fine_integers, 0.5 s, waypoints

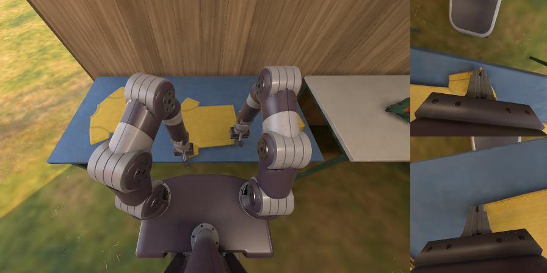R 391 -182 30, -1 0 -100, -4 100 0, 5. L 294 105 30, 1 0 -100, -5 100 0, 4. Base. Head 0 60. Camera 10 0 749, 50 0 -87, 0 -100 0
39108,-18220,2978,666,-31331,15,456,29402,10537,2958,-735,31347,-48,385,0,0,0,2,10468

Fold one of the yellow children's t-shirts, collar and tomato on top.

38777,-18227,3134,665,-31356,16,599,29060,10541,3079,-734,31306,-47,555,-7163,-2,0,-2,10468
